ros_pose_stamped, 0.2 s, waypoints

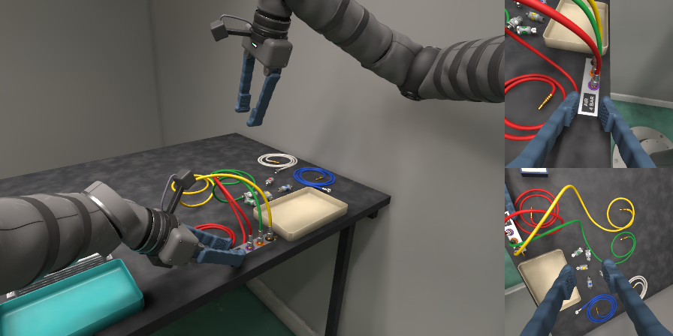R 555 -362 253, 32 -13 -94, 82 -46 35, 38. L 499 -202 28, -31 -75 -59, -92 38 0, 27. Camera 234 183 396, 46 -80 -39, -86 -50 1
right_pose: {position: {x: 0.5552, y: -0.3624, z: 0.2532}, orientation: {x: 0.847, y: 0.501, z: 0.105, w: 0.142}}
right_gripper: {position: 0.0377}
left_pose: {position: {x: 0.4992, y: -0.2022, z: 0.0276}, orientation: {x: 0.496, y: -0.741, z: 0.253, w: 0.375}}
left_gripper: {position: 0.0266}

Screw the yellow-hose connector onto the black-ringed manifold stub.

right_pose: {position: {x: 0.6035, y: -0.3863, z: 0.2814}, orientation: {x: 0.831, y: 0.492, z: 0.155, w: 0.210}}
left_pose: {position: {x: 0.4974, y: -0.2113, z: 0.0521}, orientation: {x: 0.497, y: -0.740, z: 0.254, w: 0.375}}
left_gripper: {position: 0.0169}
